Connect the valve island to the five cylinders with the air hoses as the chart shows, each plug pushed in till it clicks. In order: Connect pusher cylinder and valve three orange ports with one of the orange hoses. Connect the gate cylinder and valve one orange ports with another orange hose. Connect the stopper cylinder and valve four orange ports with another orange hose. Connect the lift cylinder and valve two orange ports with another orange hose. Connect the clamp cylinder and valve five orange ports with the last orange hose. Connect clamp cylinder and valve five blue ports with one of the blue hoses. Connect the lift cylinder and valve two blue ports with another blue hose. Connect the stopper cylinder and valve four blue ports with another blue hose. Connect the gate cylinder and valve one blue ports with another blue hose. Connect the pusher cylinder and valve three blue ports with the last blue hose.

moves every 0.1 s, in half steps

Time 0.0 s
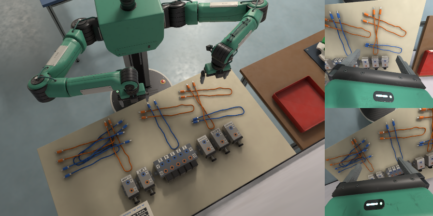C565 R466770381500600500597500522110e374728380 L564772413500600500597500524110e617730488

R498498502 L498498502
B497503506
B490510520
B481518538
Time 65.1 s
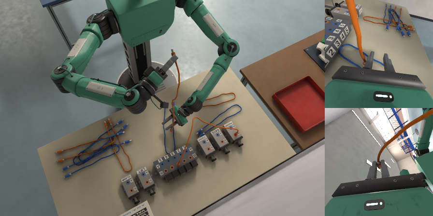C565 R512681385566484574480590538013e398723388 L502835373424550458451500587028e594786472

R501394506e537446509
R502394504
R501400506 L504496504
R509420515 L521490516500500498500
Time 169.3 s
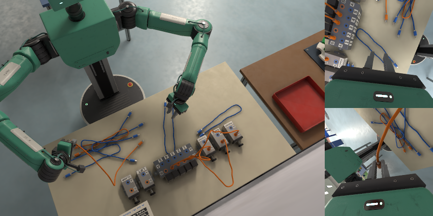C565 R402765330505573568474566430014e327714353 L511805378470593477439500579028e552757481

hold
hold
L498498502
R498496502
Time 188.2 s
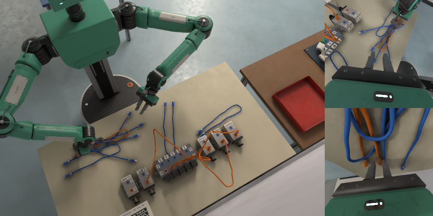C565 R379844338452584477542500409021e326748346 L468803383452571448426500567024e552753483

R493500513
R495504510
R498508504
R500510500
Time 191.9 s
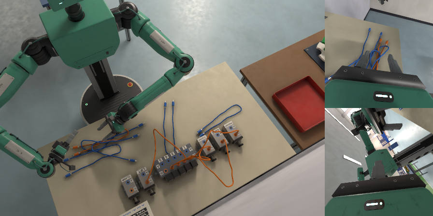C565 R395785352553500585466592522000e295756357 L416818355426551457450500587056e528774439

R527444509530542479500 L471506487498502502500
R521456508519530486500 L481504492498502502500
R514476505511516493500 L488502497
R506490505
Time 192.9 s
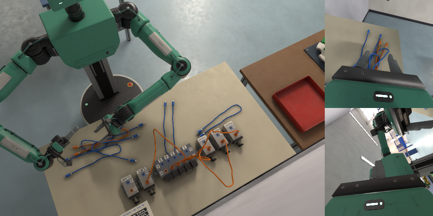C565 R399777353566484573480590538000e287758362 L412819353424550457451500587056e524777436

R503498506
hold
hold
hold
R493522505493492505524 L519492516502498498500
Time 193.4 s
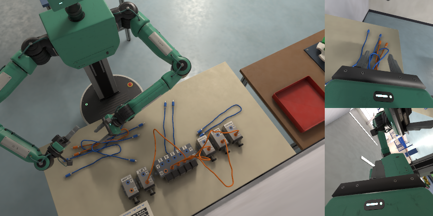C565 R399777353566484573480590538000e287758362 L412819353424550457451500587056e524777436

R485548507485480511500 L543484530502496496500
R479568510472466519500e541492474 L570476547503490494500
R475578512461454527500e557484465 L589472558505486490500e564454566
R471578511455446532500e566480462 L602468568509482487500e567444579
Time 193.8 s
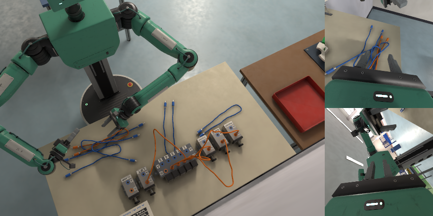C565 R394791354549506587462591515024e295757357 L426815362430554454445500584056e535770446

R467576507451442532500e572476462 L608466570511478485500e564446588
R467570505447440529500 L608468572513476485500e559452596
R470564501445438525500 L608466572513478485500e551458601
R470562497446438523500 L602468570511480487500e543456600
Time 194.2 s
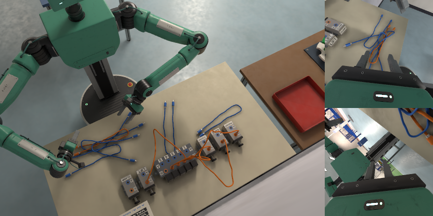C565 R388806355505546589448577463024e308751351 L448809377444565449432500574056e547760467

R470560493444438521500 L595470563509484491500
R473558489442438515500 L572478549507490495500
R475554488443436511500 L549484535504496496500
R477554486443436509500 L524492518
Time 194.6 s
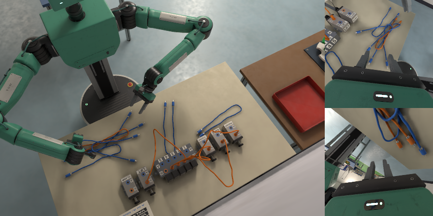C565 R382819352464574556468547417024e318746348 L465804387452570447426500568056e553754485

R479552484443438507500e533476493
R482552482445440503500
R485550485452446500500
R491544489466460499500
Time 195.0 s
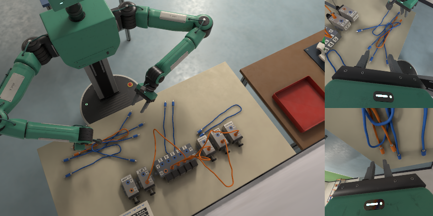C565 R379831349448585504508510401024e323743347 L466804388452570448426500568056e553754486

R494536495480476500500
R496522498
R498506500496498500500
hold
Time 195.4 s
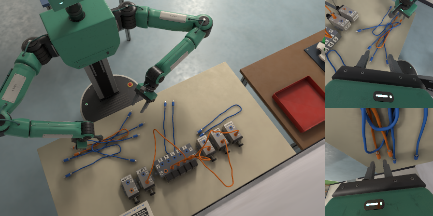C565 R378836347448585491518500402024e324745346 L466804388452570448426500568056e553754486

hold
hold
hold
R498498500
R496500500 L498498500
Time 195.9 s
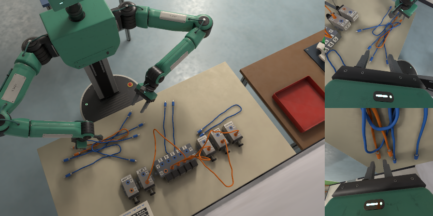C565 R378836348448585490518500402024e324745346 L466804388452570448426500568056e553754486

R496500500
hold
hold
hold
R498506502500498502500
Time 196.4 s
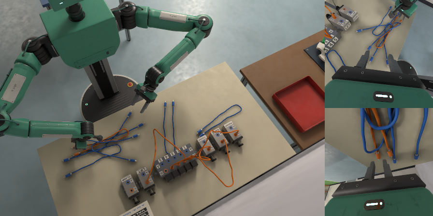C565 R378836347448585490518500402024e324745346 L465804387452570448426500568056e553754485

R496514502500498504500
R494524501499498506500
R492528501497498508500
R494530501
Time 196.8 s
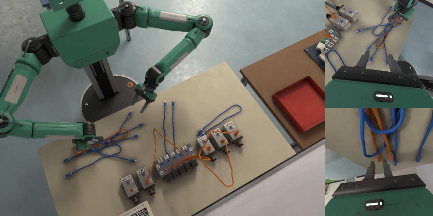C565 R377841347445583489520500402024e327747346 L465804387452570448426500568056e553754485

R496528502
R496522500
R496516500500500500500
R498508502
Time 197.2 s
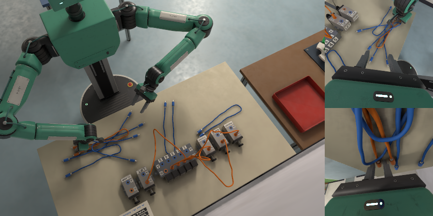C565 R376846347444582489520500402024e328750346 L465803387452570448426500568056e553754485

hold
hold
R500500502500500500476
R500494502 L496500500
R500472502e500478500 L486502495
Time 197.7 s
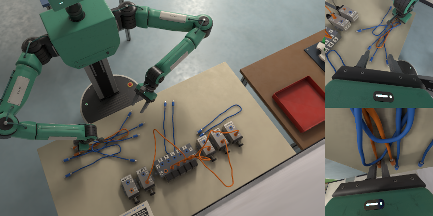C565 R376846347443582488520500402014e329751346 L465804387452570448426500568056e553754485

R500444504504504498500e488468503 L473506489
R501422510518522500500e480468504 L457510482498504502500
R503412516534544499500 L446514475498506504500
R508412517546560498500 L435514466495508506500
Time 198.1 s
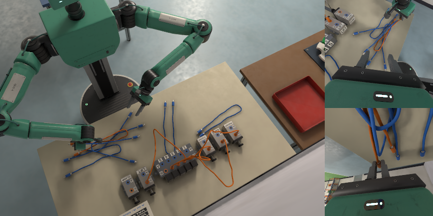C565 R377831349444582508504512401014e324744346 L458805383450569448428500569056e551755476

R510422521555566495500 L425522463493510507500
R512424521557568493500 L419518460491512507500e469532423
R516426522557568489500e461516510 L417518460491514509500e467530425
R518428520558568485500e457518512 L417518462491516509500e462532428
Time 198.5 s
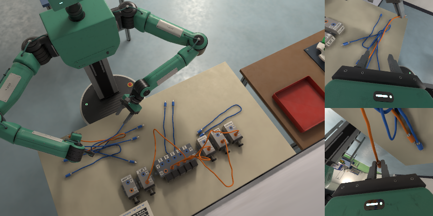C565 R379815353465570562462550422014e315746349 L441811374441564450435499576056e544762460

R523428516558568481500e450522515 L419518462491516511500e458530432
R525428514558566479500 L417520462491516511500
R525428510557566475500 L419518462493514511500
R528426507555566471500 L421518463493512509500
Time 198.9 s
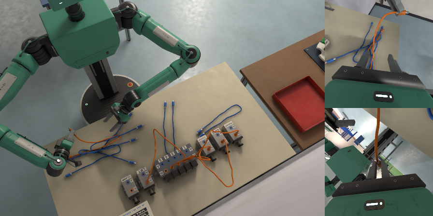C565 R384800356512539592447580473014e302750353 L424815365431556454444499583056e535769446

R528422505553566467500 L425518465493512507500
R528418503549562466500 L435516470495510506500e452518449
R526420500545556468500 L448512475497506506500e458512458
R524434500535542473500 L461508482498502504500
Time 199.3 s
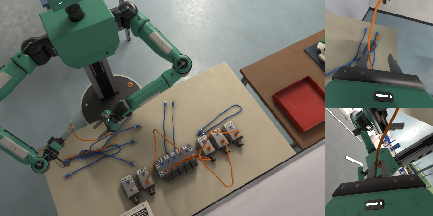C565 R389784356556498583467591524014e287756362 L409819358425551457450499587056e524773435

R520450500524530482500 L473506489498502502500
R512470501513516491500 L486502497
L498500500
hold
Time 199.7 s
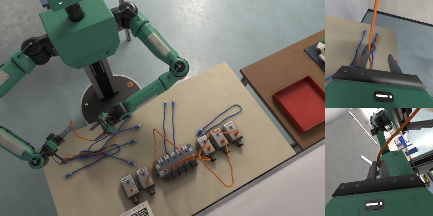C565 R392777355566483574479590539014e282757365 L406820356425550458451499587056e521775433

hold
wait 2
R501498506
R503496506 L501498506
hold
